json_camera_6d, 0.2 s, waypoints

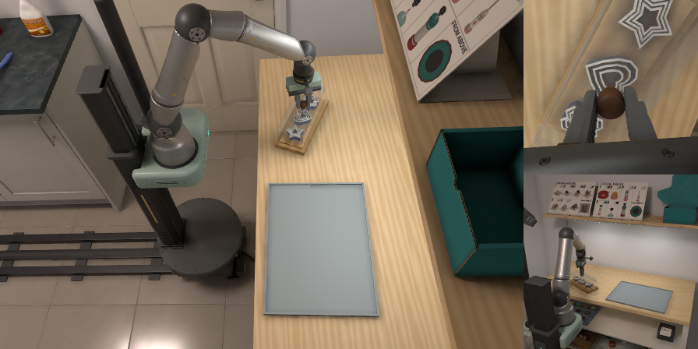R 145 -248 1492, 7 57 82, -97 21 -7, 25. Camera 2087, -7 -57 -82
{"arm": {"position": [0.145, -0.248, 1.492], "rotation": [0.211, 0.794, -0.569, -0.975, 0.212, -0.066], "gripper": 0.025}}

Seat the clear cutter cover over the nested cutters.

{"arm": {"position": [0.146, -0.241, 1.504], "rotation": [0.214, 0.794, -0.569, -0.974, 0.215, -0.066], "gripper": 0.015}}
